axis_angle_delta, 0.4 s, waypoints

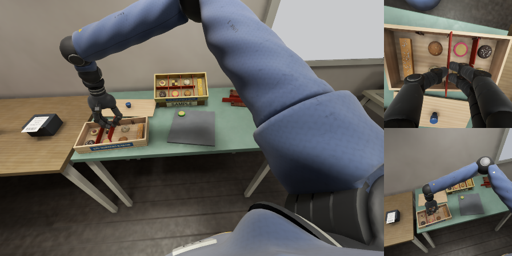R 796 106 92, -2 7 -100, 26 96 6, 0, tips 0 -11 176, 15 10 178, -15 9 178. Base. Camera 131 -36 631, 63 -29 -72, -42 -91 0

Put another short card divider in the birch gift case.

position: 0.2 0.0 -0.5; rotation: -0.80 0.31 0.51 0.1; gripper: 0.1; thumb: 0.0 1.4 -0.7; index: 0.0 -1.0 -0.5; middle: 0.0 -1.1 -0.4
base: 0.0 0.0 0.0
